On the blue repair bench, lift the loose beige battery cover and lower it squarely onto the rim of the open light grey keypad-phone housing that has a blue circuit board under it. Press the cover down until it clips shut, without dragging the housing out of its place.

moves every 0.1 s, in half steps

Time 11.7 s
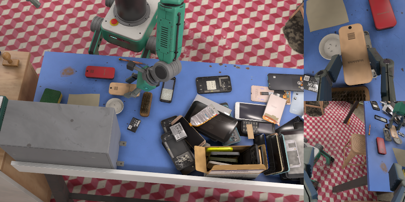C565 R398795500582553480483489402116e342703568 L474832420436576505509501600049e515723469

L503538530
L501534512
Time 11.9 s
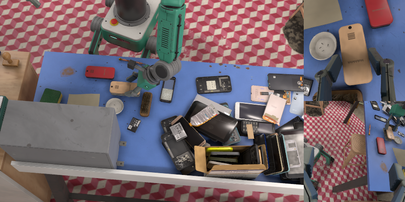C565 R398795500582553479483489402116e342703568 L475836422436576505509500600049e516724469

L501524506
L500510502
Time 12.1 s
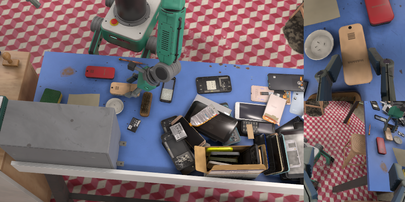C565 R398795500582553480483489402116e343703568 L475839422436576506509500600049e517727468

L500504502
L500504502
